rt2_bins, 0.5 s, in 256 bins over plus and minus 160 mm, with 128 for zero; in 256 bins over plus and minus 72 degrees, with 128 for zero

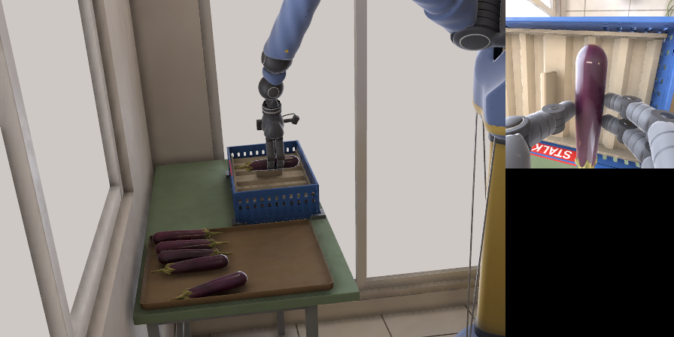R 225 -835 1017, -19 -8 -98, 90 39 -20, 33, tips 0 -29 176, 15 26 178, -15 26 178. Base. Camera 2005 -266 1765, -87 -31 -38, -31 95 -7

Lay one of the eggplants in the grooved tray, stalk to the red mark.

0 100 123 111 128 128 128 225 128 128 128 128 128 128 128 128 128 128 128 128
